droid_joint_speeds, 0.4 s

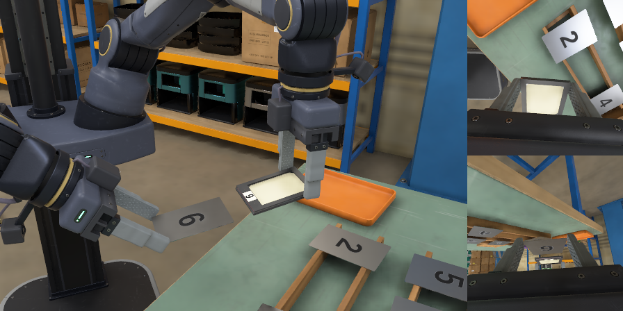R joints 5 74 49 56 -21 50 -66, 630 119 90, 5 78 -62, -100 6 0, 67. L joints 11 53 13 41 -31 86 -95, 641 327 130, 0 0 -100, 100 -6 0, 73. Torso joints 502. Camera 1144 28 437, -84 33 -43, 37 93 0

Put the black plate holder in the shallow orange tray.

[-0.04, 0.01, -0.01, -0.02, 0.00, 0.00, 0.02, 0.48, 0.00, 0.00, 0.00, 0.00, 0.00, 0.00, 0.00, 0.42, 0.000]
